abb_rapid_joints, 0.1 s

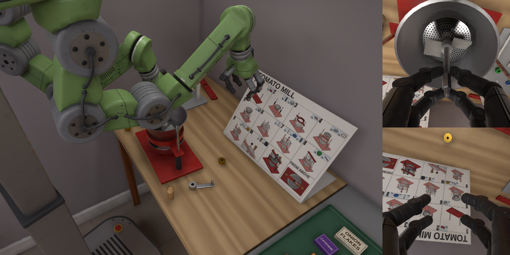R joints 16 -18 83 63 128 144 20, 524 -303 302, 31 0 -95, 0 100 0, 43, tips 19 -29 146, 18 30 146, -18 30 146, -18 -30 146. L joints -54 -14 48 94 102 151 65, 366 -95 222, 33 -4 -94, 15 99 1, 6, tips 19 11 146, 18 -11 146, -18 -6 146, -18 4 146. Torso joints 844. Base. Camera -143 -701 794, 55 52 -65, 69 -73 0
T_ROB_R: MoveAbsJ [16.0,-17.5,82.5,63.3,128.5,143.7,20.1], vmax, fine, tool0;
T_ROB_R: g_MoveTo 43.5;
T_ROB_R: Set_thumb [18.5,-29.5,146.2];
T_ROB_R: Set_index [18.4,30.0,146.4];
T_ROB_R: Set_middle [-18.4,30.0,146.3];
T_ROB_R: Set_ring [-18.4,-29.6,146.3];
T_ROB_L: MoveAbsJ [-54.4,-13.9,48.2,94.2,101.8,151.0,64.9], vmax, fine, tool0;
T_ROB_L: g_MoveTo 5.6;
T_ROB_L: Set_thumb [19.0,11.1,146.1];
T_ROB_L: Set_index [18.4,-10.5,146.5];
T_ROB_L: Set_middle [-18.4,-5.9,145.6];
T_ROB_L: Set_ring [-18.4,4.0,146.1];
Set_torso [844.4];
Set_base [0.0,0.0,0.0];

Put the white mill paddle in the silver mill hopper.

T_ROB_R: Set_thumb [18.5,-30.2,146.4];
T_ROB_R: Set_index [18.4,30.3,146.4];
T_ROB_R: Set_middle [-18.4,30.4,146.4];
T_ROB_R: Set_ring [-18.4,-30.5,146.4];
T_ROB_L: MoveAbsJ [-54.4,-13.6,47.2,94.4,102.4,150.4,65.5], vmax, fine, tool0;
T_ROB_L: g_MoveTo 0.0;
T_ROB_L: Set_thumb [18.9,-7.8,136.3];
T_ROB_L: Set_index [18.4,17.7,130.2];
T_ROB_L: Set_middle [-18.4,19.5,130.3];
T_ROB_L: Set_ring [-18.4,-22.9,129.3];
Set_base [-0.1,0.0,0.0];
